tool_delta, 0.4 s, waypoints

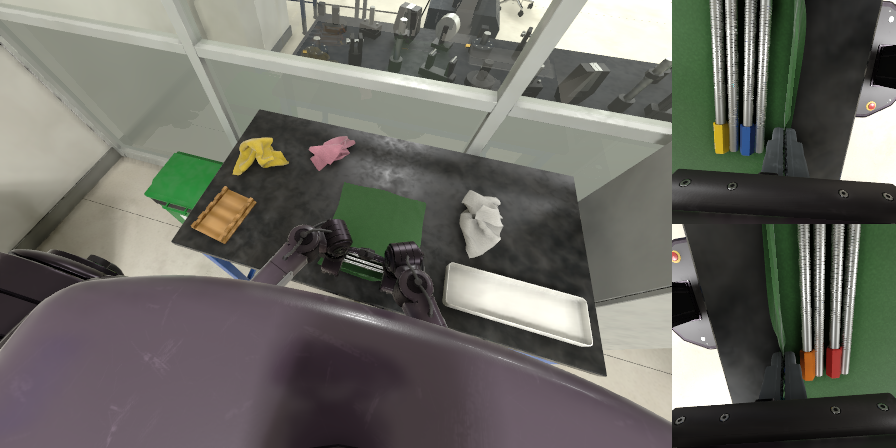R 151 745 202, 0 100 1, 31 -1 95, 2. L 0 745 252, 1 100 0, -31 0 -95, 2. Base. Head 15 62. Camera 1558, 0 88 47, 100 0 0

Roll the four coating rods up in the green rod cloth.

R500500499501500500498 L499500498500499500498
